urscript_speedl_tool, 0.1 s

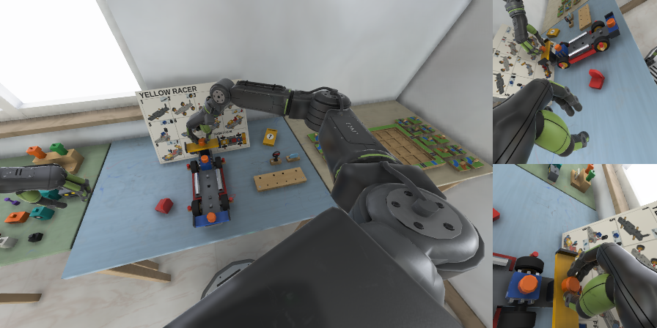R -173 450 475, 0 100 -1, -99 1 14, 21, tips 15 30 123, 24 66 125, 6 66 125, -10 41 57, -22 41 51. L -467 410 201, -1 100 0, -84 -1 -55, 33, tips 16 -23 124, 24 -70 126, 6 -71 125, -10 -41 66, -21 -39 59. Base. Camera 588, 0 78 62, 100 0 0

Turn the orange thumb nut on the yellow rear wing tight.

speedl(in_tool([0.004, 0.003, 0.002, -0.02, 0.01, 1.40]), a=5) # right
rq_move(239) # right
set_thumb([0.000, 0.000, 0.000]) # right
set_index([0.000, 0.000, 0.000]) # right
set_middle([0.000, 0.000, 0.000]) # right
set_ring([0.000, 0.000, 0.000]) # right
set_little([0.000, 0.000, 0.000]) # right
speedl(in_tool([0.000, 0.000, 0.000, 0.00, 0.00, 0.00]), a=5) # left
rq_move(169) # left
set_thumb([0.000, 0.000, 0.000]) # left
set_index([0.000, 0.000, 0.000]) # left
set_middle([0.000, 0.000, 0.000]) # left
set_ring([0.000, 0.000, 0.000]) # left
set_little([0.000, 0.000, 0.000]) # left
set_base([0.000, 0.000, 0.00])
